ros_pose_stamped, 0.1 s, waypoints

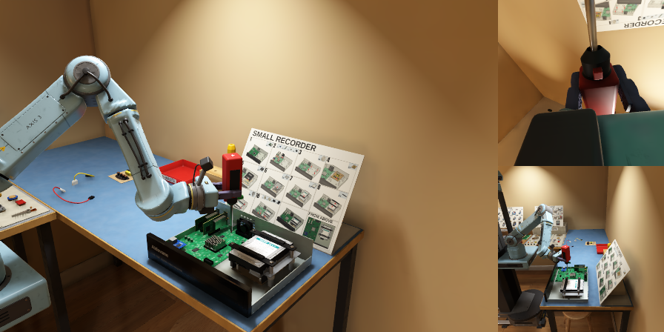R 567 -343 227, 87 -49 -7, 49 87 0, 41. Base. Camera -117 -935 656, 72 58 -37, 63 -78 2
pose: {position: {x: 0.5671, y: -0.3433, z: 0.2267}, orientation: {x: 0.185, y: 0.706, z: -0.176, w: 0.660}}
gripper: {position: 0.0414}
base: {forward: 0.0000, left: 0.0000, turn_left: 0.000}

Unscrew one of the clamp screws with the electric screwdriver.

pose: {position: {x: 0.5587, y: -0.3521, z: 0.2150}, orientation: {x: 0.188, y: 0.705, z: -0.179, w: 0.660}}
gripper: {position: 0.0319}
base: {forward: 0.0005, left: -0.0001, turn_left: 0.000}
